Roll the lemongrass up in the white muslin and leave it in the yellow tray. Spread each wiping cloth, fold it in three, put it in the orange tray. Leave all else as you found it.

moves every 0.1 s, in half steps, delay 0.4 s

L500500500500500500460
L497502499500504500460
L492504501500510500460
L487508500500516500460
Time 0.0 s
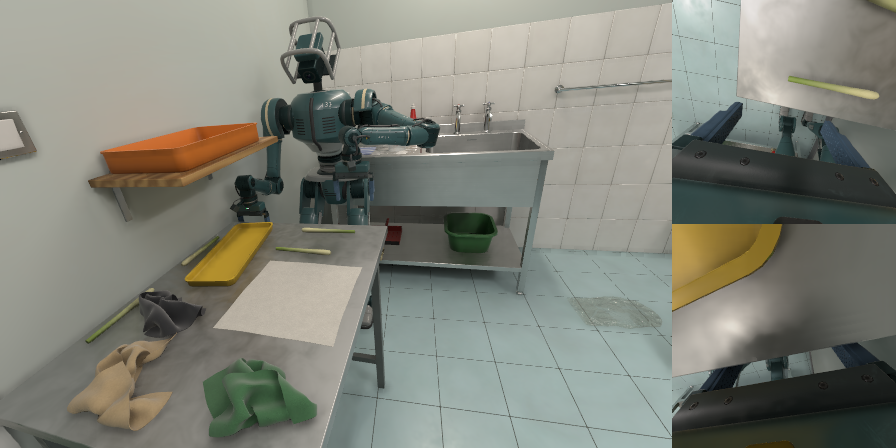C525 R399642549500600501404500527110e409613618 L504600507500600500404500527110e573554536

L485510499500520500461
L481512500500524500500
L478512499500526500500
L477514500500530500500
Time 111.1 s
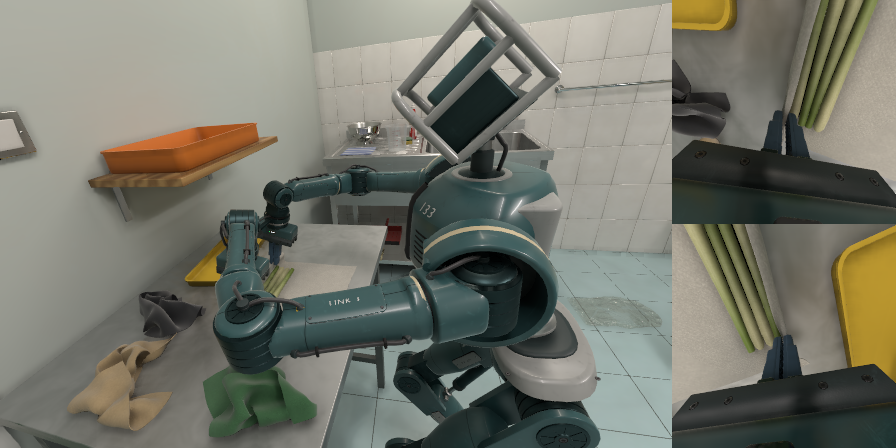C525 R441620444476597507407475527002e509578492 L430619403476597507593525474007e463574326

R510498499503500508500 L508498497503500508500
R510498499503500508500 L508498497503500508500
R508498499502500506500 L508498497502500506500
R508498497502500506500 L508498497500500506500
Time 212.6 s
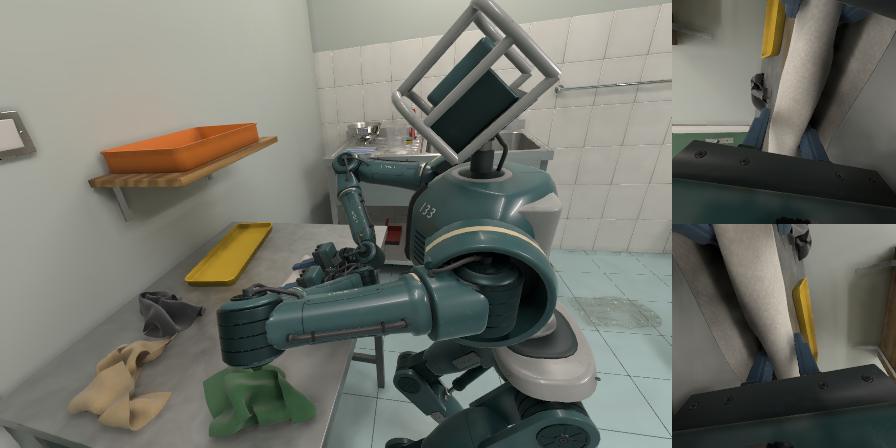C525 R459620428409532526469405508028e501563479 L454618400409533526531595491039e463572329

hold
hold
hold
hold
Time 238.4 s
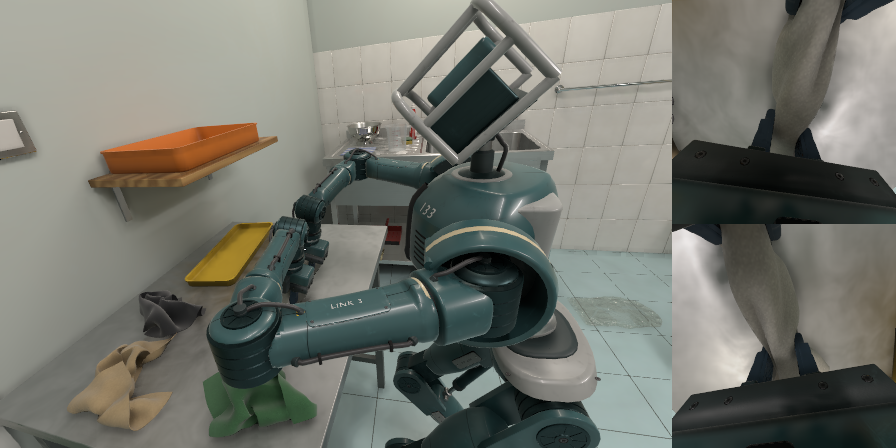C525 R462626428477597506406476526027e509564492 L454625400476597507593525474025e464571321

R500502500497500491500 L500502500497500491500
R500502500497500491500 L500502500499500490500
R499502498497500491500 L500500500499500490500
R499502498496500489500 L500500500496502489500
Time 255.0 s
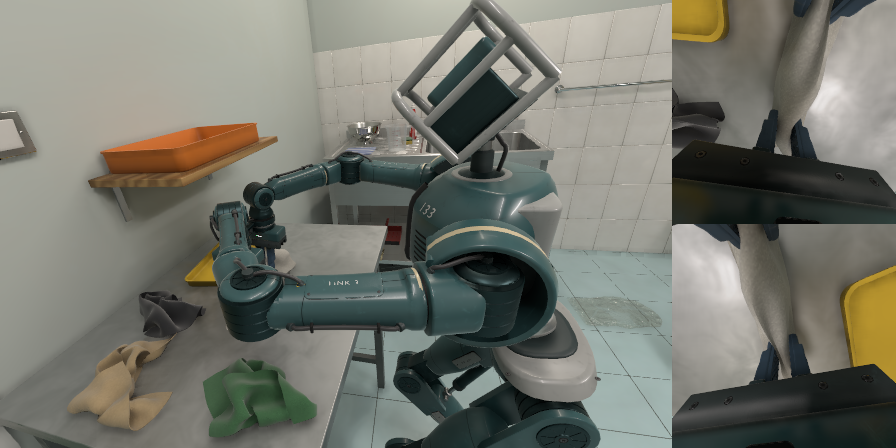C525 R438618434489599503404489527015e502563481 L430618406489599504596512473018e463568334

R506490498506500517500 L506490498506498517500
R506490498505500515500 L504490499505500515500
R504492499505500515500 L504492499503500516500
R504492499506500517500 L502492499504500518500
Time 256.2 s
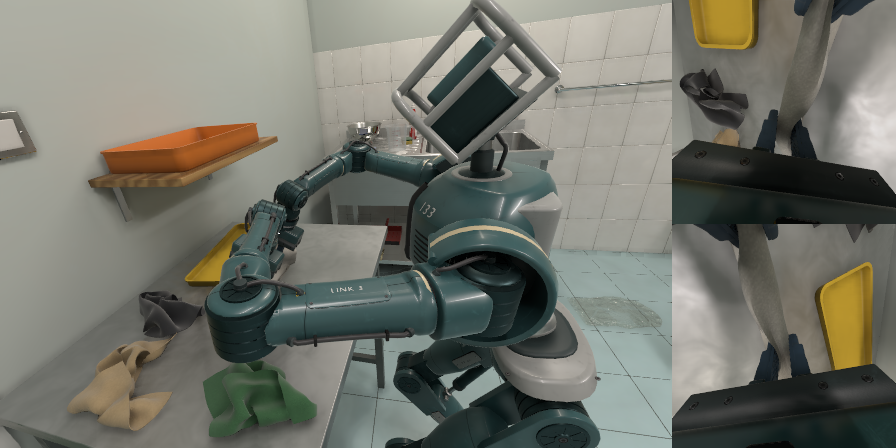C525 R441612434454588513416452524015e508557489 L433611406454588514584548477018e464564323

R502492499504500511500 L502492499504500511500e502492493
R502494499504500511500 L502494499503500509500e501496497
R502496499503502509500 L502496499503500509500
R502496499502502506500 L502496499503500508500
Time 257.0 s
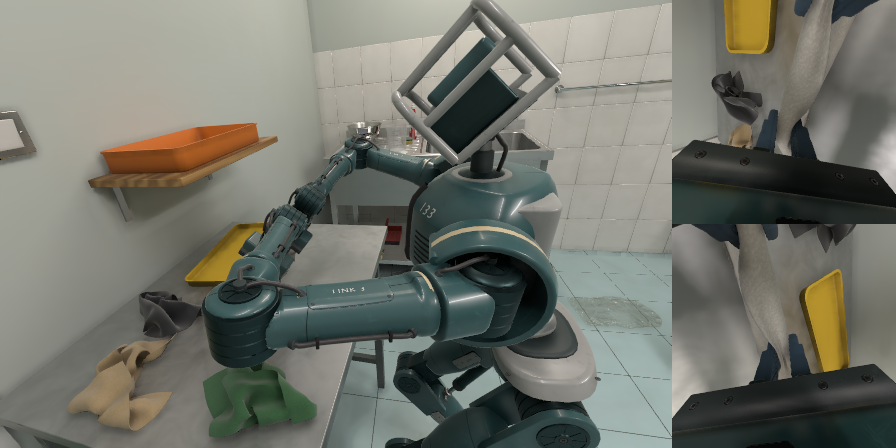C525 R443609433439577518426436521015e510555490 L434608405438577518574564480018e465563320

hold
R504502501501500502500 L504502499
R508502499 L508502497501500502500
R512504498501500502500 L511504496
R513504495 L513504495
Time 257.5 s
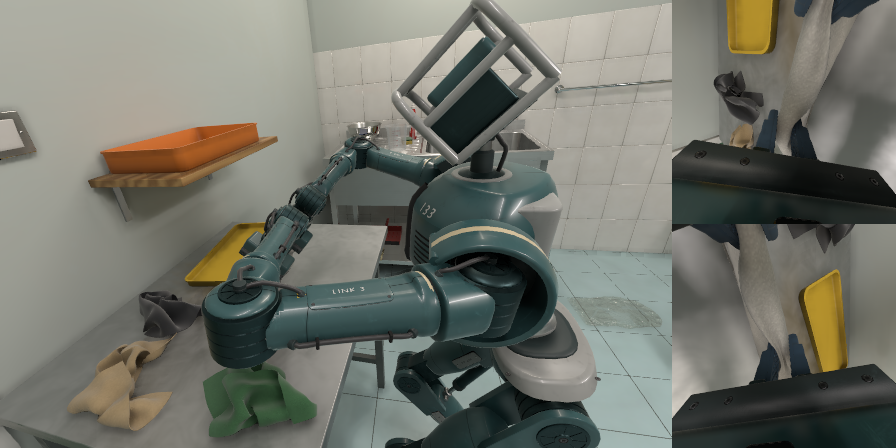C525 R443609433438577518426436521015e510555490 L434608405438577518574564480018e465563320

R517504494501500502500 L517504494499500503500
R519504494 L519504494
R519506494501500502500 L521506493501500502500
R521508495501500502500 L521508493501500502500
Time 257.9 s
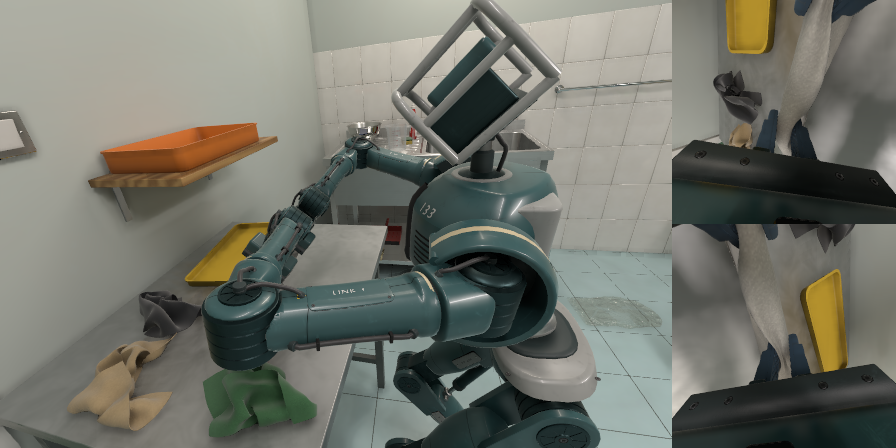C525 R445610433437576518427435521015e510555491 L436609405438576518573565480018e465563320

R521508495501500502500 L521508493
R523508494499500503500 L523508494
R523510492501500502500 L523510494
R523512492 L523512494501500502500
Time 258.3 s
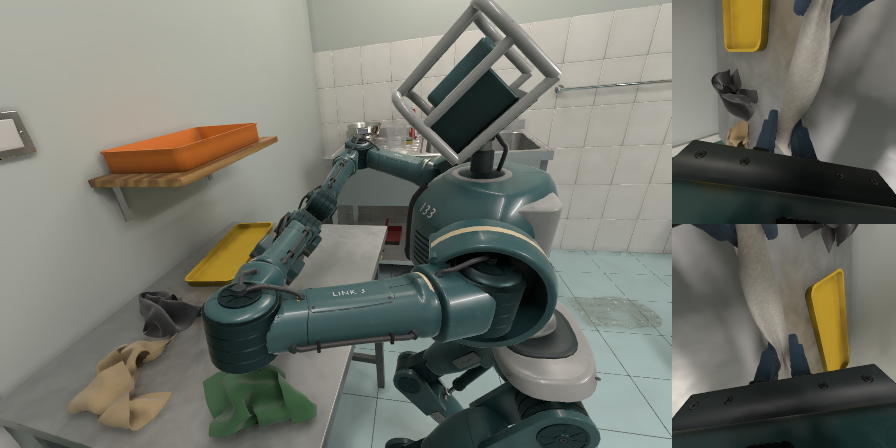C525 R449611432436575518428434520015e510556491 L441610403436575518572566480018e465564319

R521512493 L521512493
R521512493 L521512493
R523512494 L523512494
R523512494 L523512494
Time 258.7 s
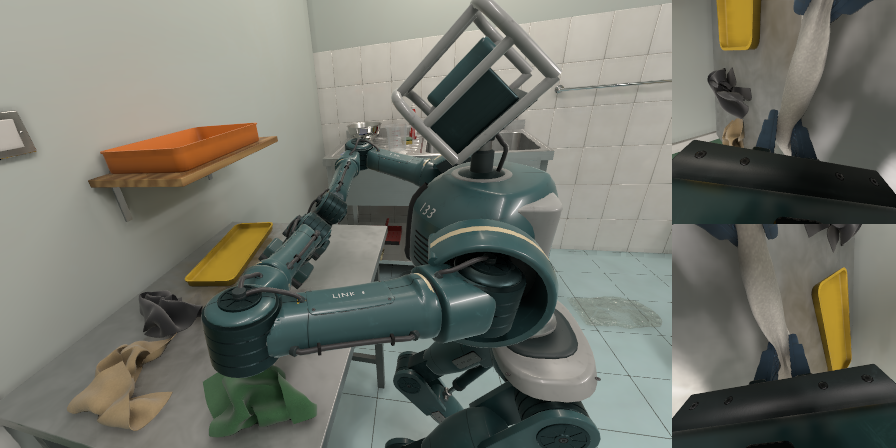C525 R454613430435574518429433520015e510557491 L445612402435574518571567480018e465565319

R523514492 L523512494
R521512493e496500495 L521512495
R521512493e497498497 L521512495499500498500e499498504
R521512495499500498500 L523512492
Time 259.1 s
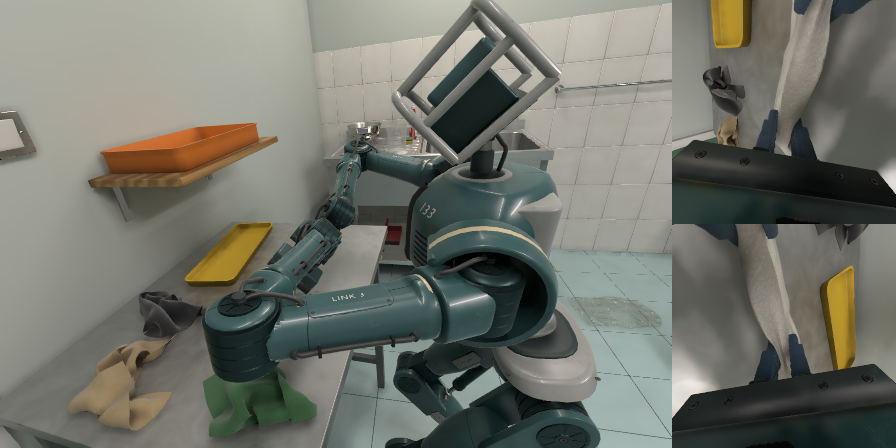C525 R459616429435574518429433520015e509558491 L450615401435574518571567480018e465567319

R523512494 L523512492499500498500
R523512494499500498500 L521512493
R523512492499500498500 L523512494499500498500
R521512493 L521512495499500498500
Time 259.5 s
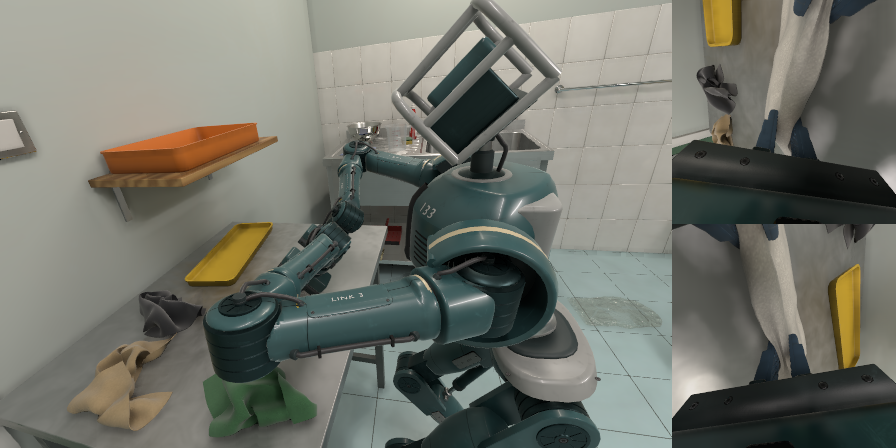C525 R463618427435574518429433520015e509558490 L455618399436574518572567480018e465567319

R519510494499500498500 L519510494499500498500
R517510494 L517508494499500498500
R515508495499500498500 L515508495499500498500
R514508497 L514508497499500498500
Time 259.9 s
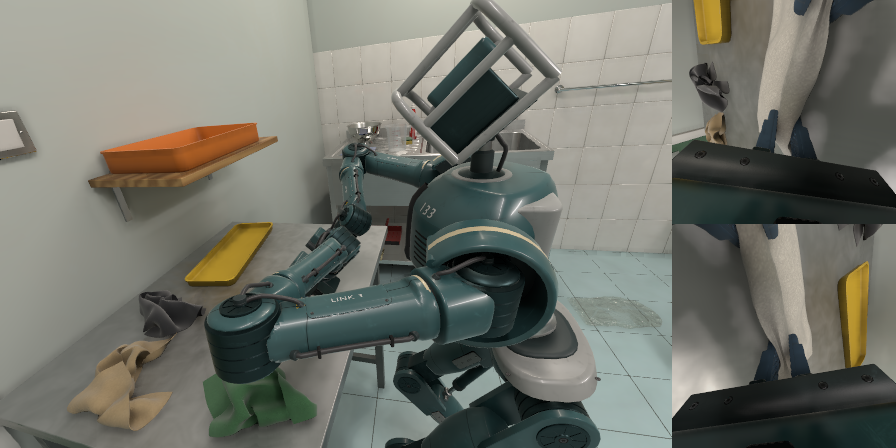C525 R468621426436575518428434520015e508560489 L460620398437575518572566479018e464569320

R511506496499500498500 L512506498
R508504497 L508504497
R504502499 L504502499
hold
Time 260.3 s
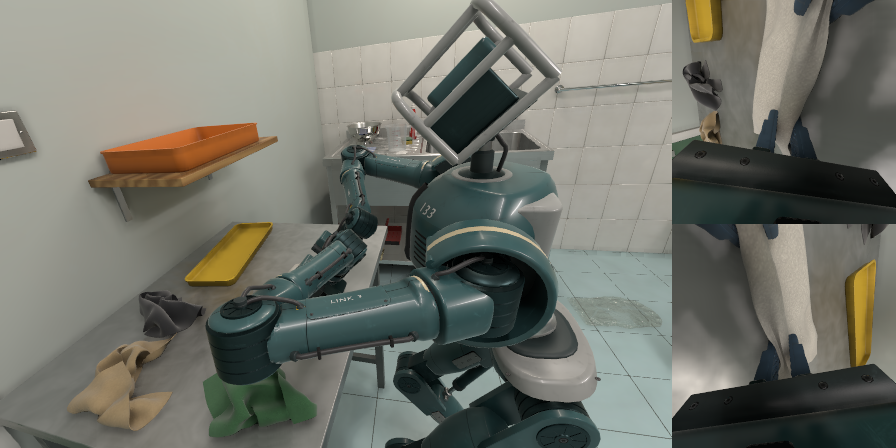C525 R472623425437576517427435521015e507561489 L463622397438576518573565479018e464570320

hold
hold
R500500500500500500515 L500500500500500500514
hold
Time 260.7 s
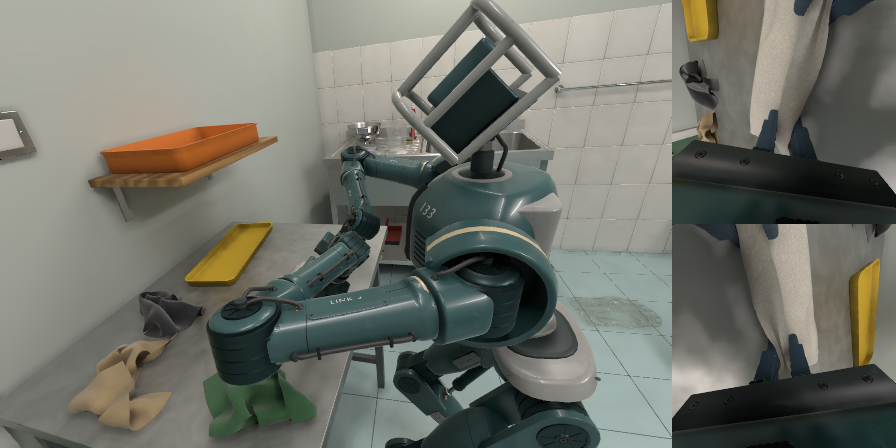C525 R473623425438576517427435521015e507562489 L464622397438576517573565479018e464570321

hold
hold
hold
hold
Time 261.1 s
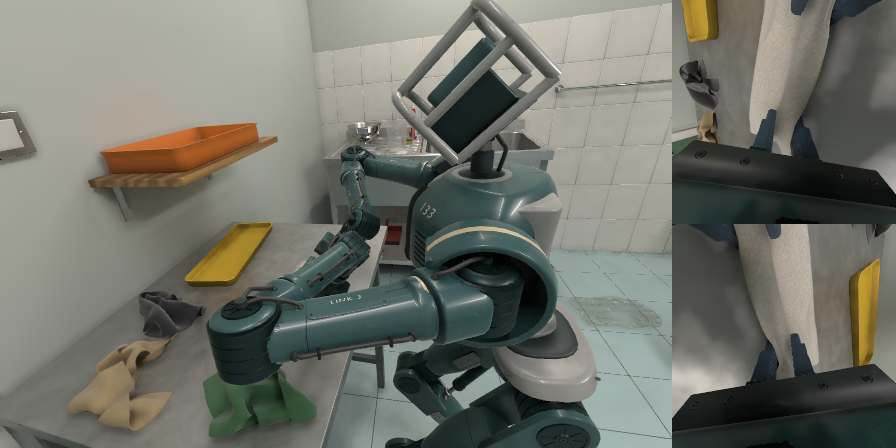C525 R473623425438576517427435521029e507562489 L464622397438576517573565479032e464570321

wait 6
R508490497500500500506 L502496499
R515482495 L504494499
R519476494 L506492498
R521476495 L508492497
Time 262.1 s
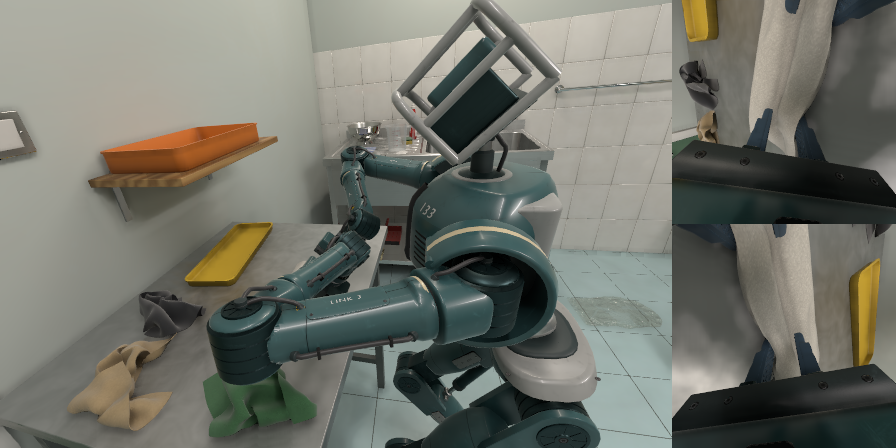C525 R473623425438576517427435521030e507562489 L464622397438576517573565479032e464570321

R521472495 L509490497
R521474493499502498500 L510490499
R513480494497508497500 L510490499
R503488497492512494500 L509488497
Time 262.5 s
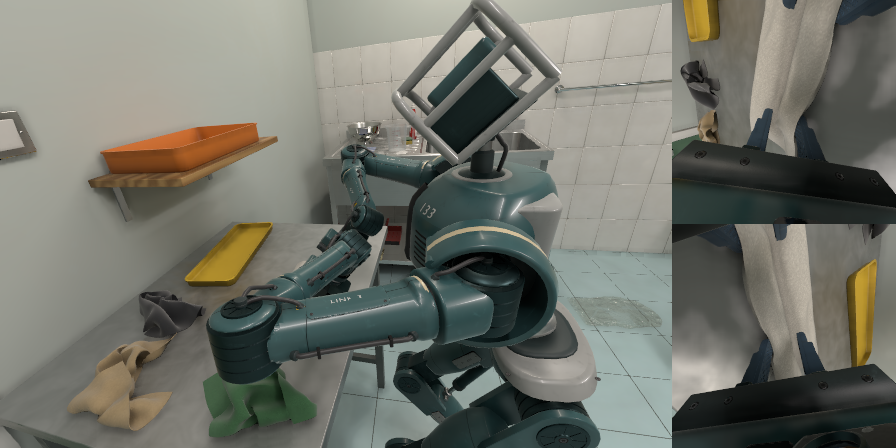C525 R476619424438576517427435521036e507559488 L465621396438576517573565479032e464569321

R497492499489514493500 L509486497
R496494499489516493500 L509486497
R493494498487518492500 L511486496
R492494496487520492500 L511486496
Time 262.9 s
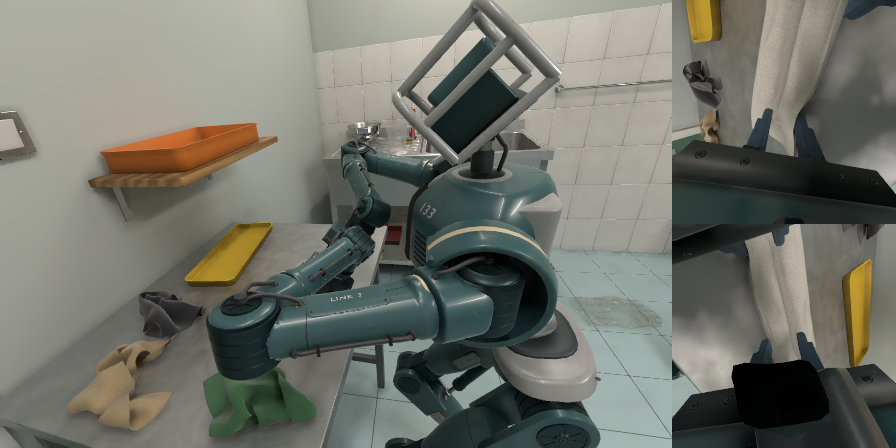C525 R479614423439577518426437525036e507557487 L467619396438576518573565479032e464568321

R493494498487520492500e501500502 L509486495499500498500
R493492498487520492500 L506488492499500496500
R493492498486522490500 L502492489498500494500
R494494496486522490500 L499494490498500494500
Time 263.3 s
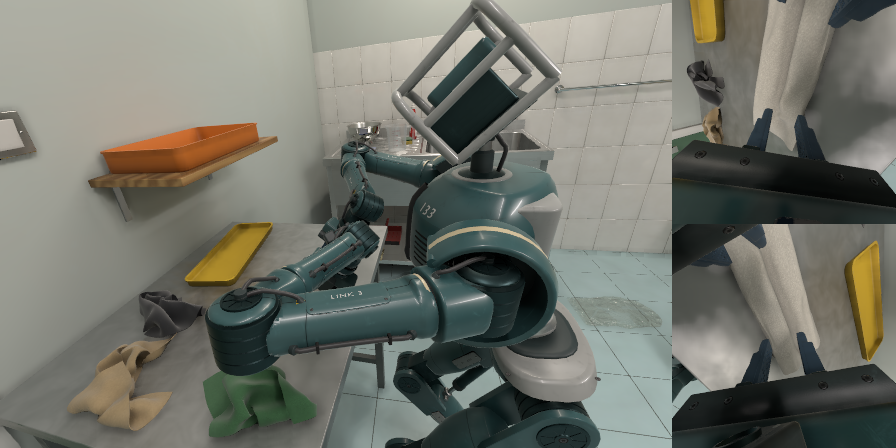C525 R478613422446582518427444539036e507558488 L470616395438576518573565479032e464567322

R492494496487520492500 L496496489497500492500
R492492496487520492500 L493496486497500492500
R493492498486520490500 L493496486497500492500
R494492496485520493500 L495496485497500492500
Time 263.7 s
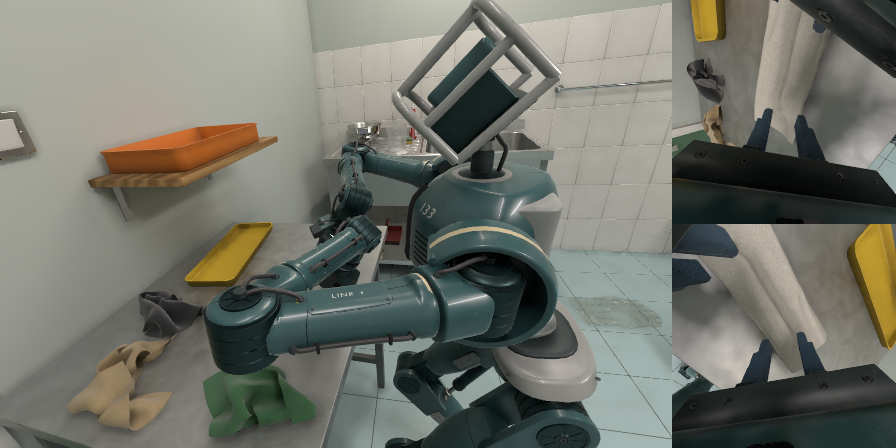C525 R477612422455588517431454556036e507559488 L471614393440578517575562478032e465565319

R494494496485520493500 L495496487499500492500
R492492496487520492500 L494496487499500492500
R492492496486520490500 L494496487497500491500
R492492496487522492500 L493496486497500491500
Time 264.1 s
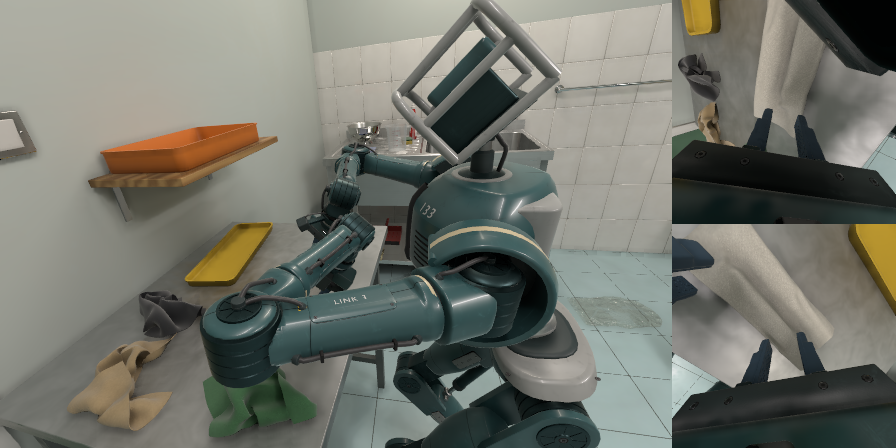C525 R475610421464592514438465570036e507560488 L469613390445582515579557477032e466565314

R490494497489522491500 L495496485497500492500
R490498495491522492500 L495496485497498492500
R488500496491522492500 L494496487497500492500
R487502498494524494500 L494496487497500492500
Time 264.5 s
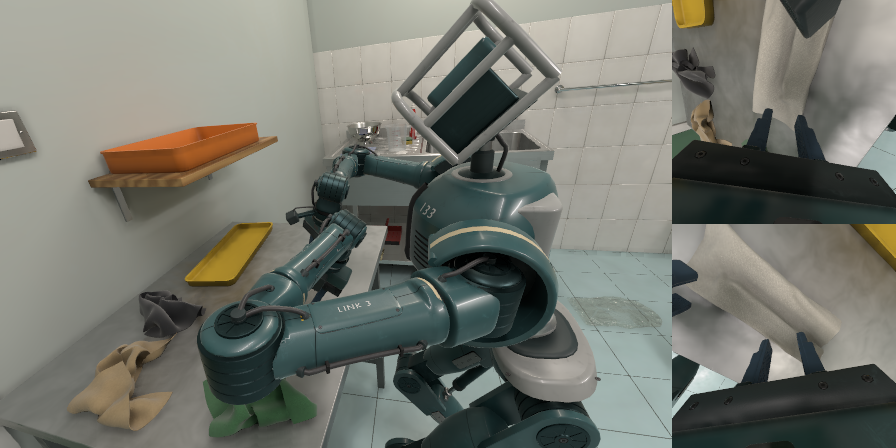C525 R474608420472595509448476582036e507561488 L468612388450586514582552476032e467565309

R485502499494526494500 L495496487497500492500
R484504497494526494500 L495496485497500492500
R484504497496524493500e494496489 L493496486497500492500e508490480
R484502497496524493500 L494496487497500492500
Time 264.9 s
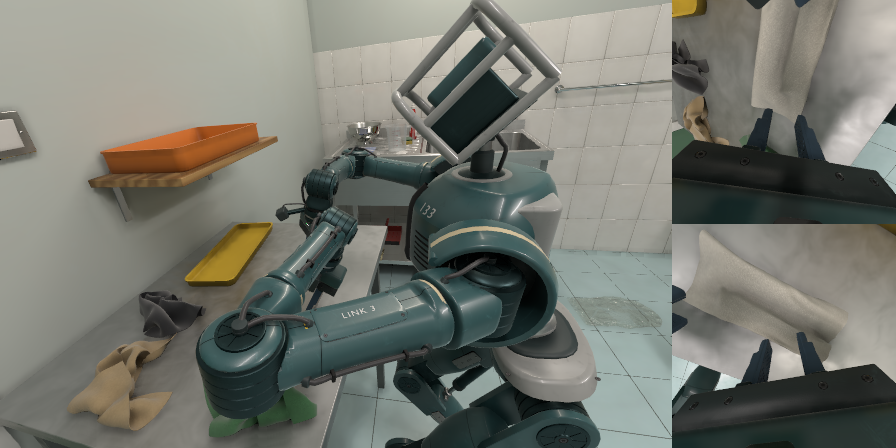C525 R471608419479597507461485591036e506562487 L467611385455588513585547476032e469564305

R484502497494524494500 L495496487497500492500
R484502497494524494500 L495496487499500492500
R484502497494524494500 L493496486499500492500
R485502494496524493500 L495496485497500492500
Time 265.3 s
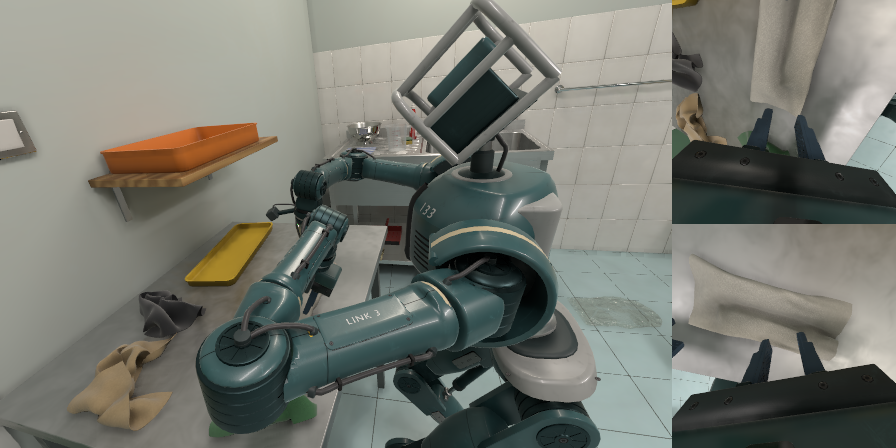C525 R468609419485599507479490597036e504562484 L466610381460591511588541475032e471563302

R486504496496522495500 L495496487497500492500
R486502496496522495500 L494496489497500492500
R487502498494520496500 L494498489498500494500
R489502498494518496500 L496498489498500494500
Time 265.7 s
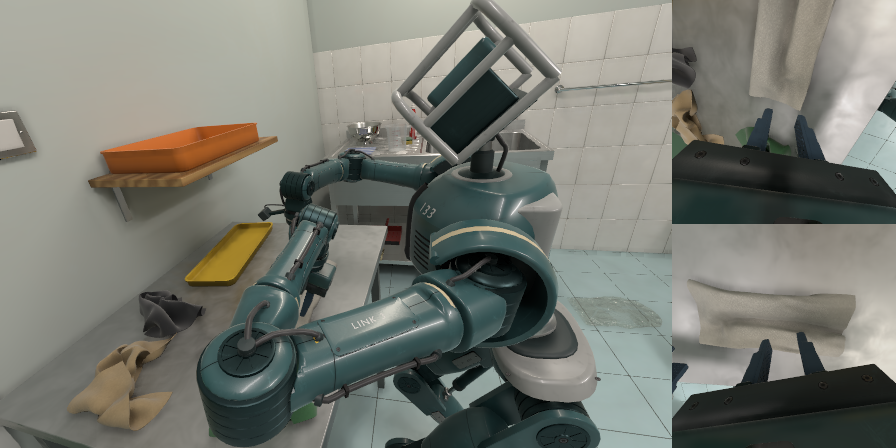C525 R465609418491599505496495600036e503563482 L465609379466593510590536474032e472563298

R490502497496516495500 L497498491498498494500
R490500497497514497500 L496496493499498496500
R491502499497512497500 L497498492499500496500
R493502498497512497500 L497498492499500496500
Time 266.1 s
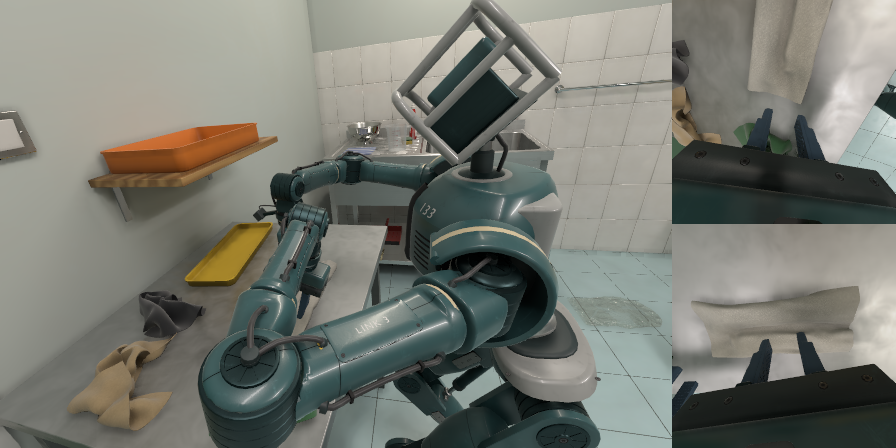C525 R462610418496600503512498599036e502565481 L464609376470595508591531474032e474563296

R493500498499510496500 L498498494499500496500
R495500498499508498500 L499498496
hold
hold
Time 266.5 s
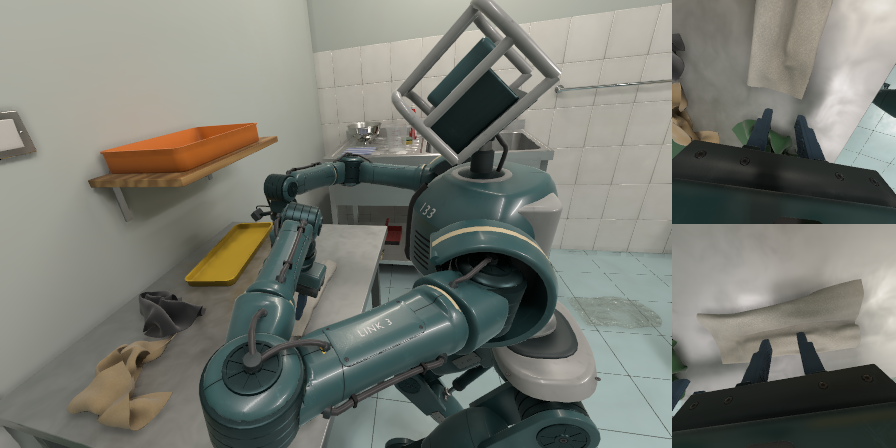C525 R460610417499600501522500598036e501565479 L463608374474596507593527474032e474563295

hold
R489518504
R477534508
R472546510
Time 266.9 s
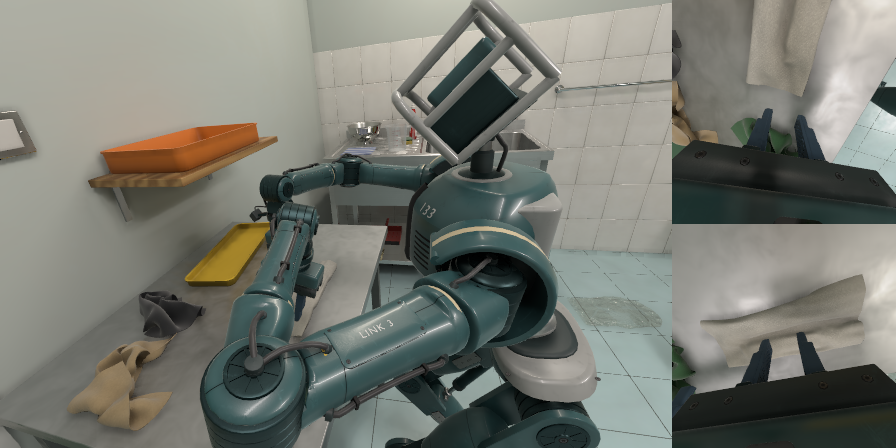C525 R459610417500600500527500596036e501565479 L463608374475597507593526474032e474563295

R470548510
R477548508498502501500
R487542505
R494524502
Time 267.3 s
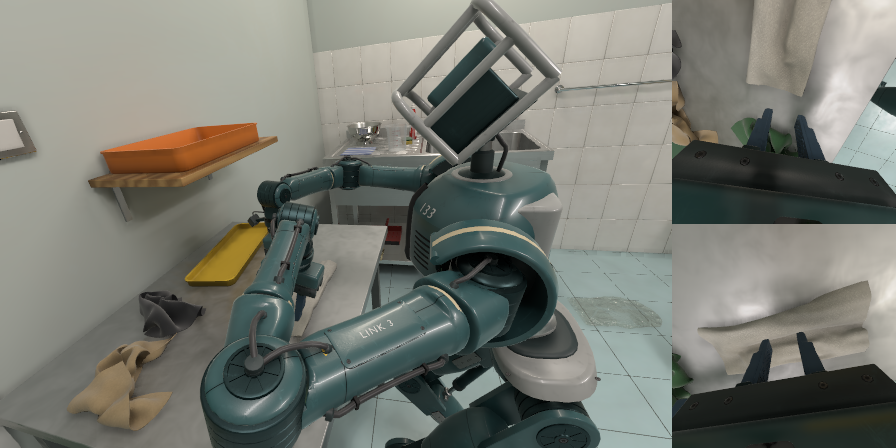C525 R455616418500600500527500596036e500568478 L463608374475597507593526474032e474563295

R498506501
R500500500
hold
hold
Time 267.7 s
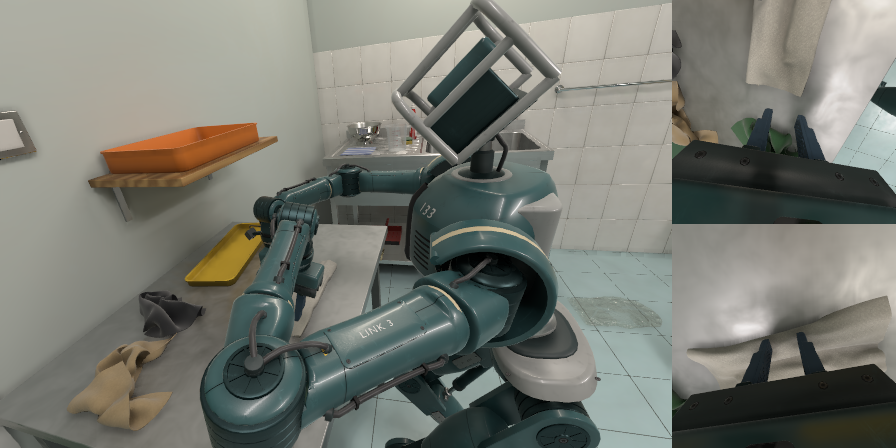C525 R452625419500600499527501596036e500573477 L463608374475597507593526474032e474563295

hold
R500502500
hold
R500504500
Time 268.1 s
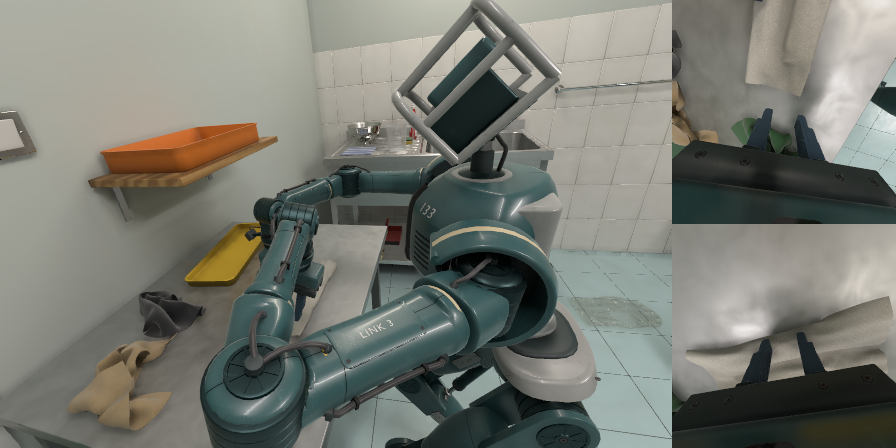C525 R452625419500600499527501596036e500573477 L463608374475597507593526474032e474563295

R502504499
R506504500
R510504499
R511504496
R511504496
